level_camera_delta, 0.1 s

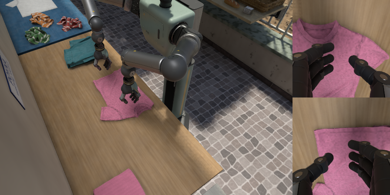R -300 932 1042, -4 100 -3, 83 5 56, 27, tips 0 -24 145, 23 21 147, 0 21 147, -23 21 147. L -104 933 754, -4 100 -3, -83 -5 -56, 26, tips 0 23 145, 23 -21 147, 0 -21 147, -23 -21 146. Base. Camera 1898, -1 77 64, 100 1 0

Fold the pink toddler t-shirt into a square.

R497507499500500500504t500497500i500504500m500504500r500504500 L497507497500500500506t500504500i500496500m500495500r500495500 B500500500
